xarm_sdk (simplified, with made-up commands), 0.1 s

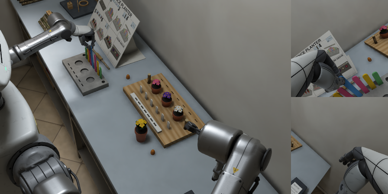R 496 -458 515, 0 0 -100, 100 0 0, 104, tips 9 -10 133, 25 112 135, 7 113 135, -11 113 131. L 645 556 172, 15 -2 -99, -98 10 -15, 0, tips 18 -46 133, 18 -58 135, 7 -48 68, -11 -47 60. Base. Camera -15 -723 1327, 43 53 -73, 79 -61 2
right.set_servo_cartesian([496.0, -458.1, 515.1, -179.9, -0.1, 90.0])
right.set_gripper_position(850)
right.move_thumb(8.8, -10.0, 133.1)
right.move_index(24.9, 112.2, 134.9)
right.move_middle(6.5, 112.7, 135.3)
right.move_ring(-11.4, 113.1, 131.3)
left.set_servo_cartesian([645.5, 556.3, 172.3, -171.2, -0.5, -95.9])
left.set_gripper_position(0)
left.move_thumb(17.9, -46.0, 133.3)
left.move_index(17.9, -58.1, 135.0)
left.move_middle(7.1, -48.4, 68.2)
left.move_ring(-10.6, -46.9, 60.1)
base.move(0.0, 0.0, 0.0)

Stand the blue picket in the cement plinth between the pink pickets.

right.set_servo_cartesian([495.8, -458.0, 515.2, -179.9, -0.1, 89.9])
left.set_servo_cartesian([645.6, 556.3, 167.5, -170.7, -0.6, -95.7])
left.move_thumb(21.9, -84.0, 110.3)
left.move_index(26.9, -17.2, 107.1)
left.move_middle(7.1, -48.4, 68.0)
left.move_ring(-10.6, -47.0, 60.1)
